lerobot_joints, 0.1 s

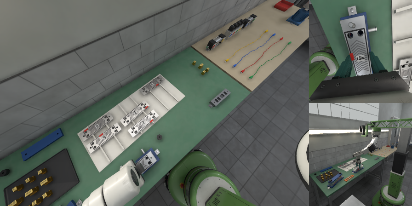R joints -117 80 126 113 -65 -62 85, 469 280 917, 0 0 -100, 100 0 0, 53. Torso joints 593. Base. Head -37 66. Camera 490 159 1491, 33 -25 -91, -60 -80 0
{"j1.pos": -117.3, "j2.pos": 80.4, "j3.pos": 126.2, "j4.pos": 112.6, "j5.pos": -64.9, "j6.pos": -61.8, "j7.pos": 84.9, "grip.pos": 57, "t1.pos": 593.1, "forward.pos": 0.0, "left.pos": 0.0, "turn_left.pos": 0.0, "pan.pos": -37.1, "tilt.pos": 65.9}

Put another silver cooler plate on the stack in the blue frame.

{"j1.pos": -116.9, "j2.pos": 78.6, "j3.pos": 127.5, "j4.pos": 110.4, "j5.pos": -63.4, "j6.pos": -60.7, "j7.pos": 85.2, "grip.pos": 47, "t1.pos": 593.2, "forward.pos": 0.0, "left.pos": 0.0, "turn_left.pos": 0.0, "pan.pos": -37.1, "tilt.pos": 65.8}
